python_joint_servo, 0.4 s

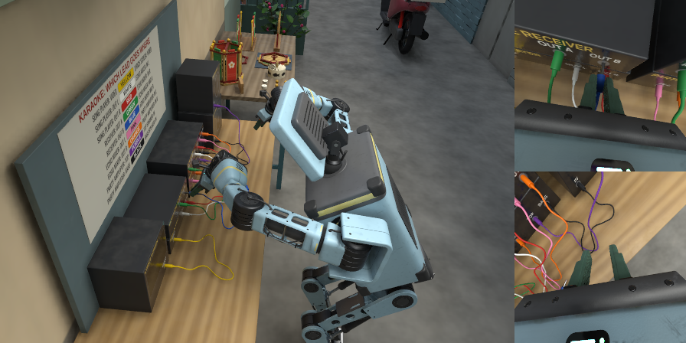R joints 138 95 -81 125 76 -96 60, 421 -517 986, 42 -28 -87, -56 -83 -1, 30. L joints 128 -11 -98 63 60 -76 82, 644 -125 887, 63 1 -78, 2 -100 0, 13. Torso joints 317. Base. Camera 312 1086 1934, 5 -80 -60, -99 -10 4
right.servo_j([2.406, 1.663, -1.414, 2.185, 1.321, -1.675, 1.049])
right.gripper.move(0.030)
left.servo_j([2.236, -0.196, -1.707, 1.105, 1.041, -1.332, 1.426])
left.gripper.move(0.013)
torso.move(0.317)
base.move(0.000, 0.000, 0.000)

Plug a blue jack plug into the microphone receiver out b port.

right.servo_j([2.407, 1.659, -1.414, 2.180, 1.322, -1.676, 1.048])
left.servo_j([2.199, -0.226, -1.659, 0.984, 1.003, -1.315, 1.332])
left.gripper.move(0.000)
torso.move(0.315)
